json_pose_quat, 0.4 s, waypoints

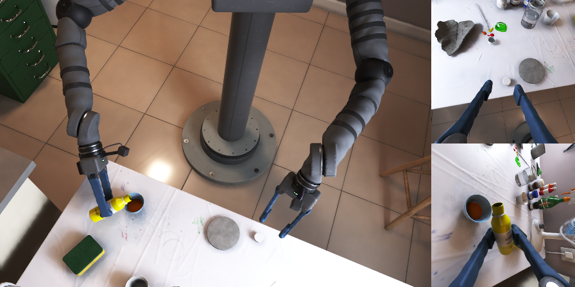R 653 -475 814, 76 20 -62, 64 -5 77, 36. L 725 -3 835, 39 -37 -85, -68 -73 0, 52. Camera 1005 -249 1837, -48 8 -88, 6 100 6
{"right": {"position": [0.653, -0.475, 0.814], "rotation": [0.228, 0.622, 0.650, 0.372], "gripper": 0.036}, "left": {"position": [0.725, -0.003, 0.835], "rotation": [0.103, 0.893, -0.353, 0.258], "gripper": 0.052}}

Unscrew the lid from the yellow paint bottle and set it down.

{"right": {"position": [0.659, -0.474, 0.816], "rotation": [0.327, 0.539, 0.707, 0.321], "gripper": 0.026}, "left": {"position": [0.691, 0.060, 0.912], "rotation": [0.145, 0.862, -0.345, 0.343]}}
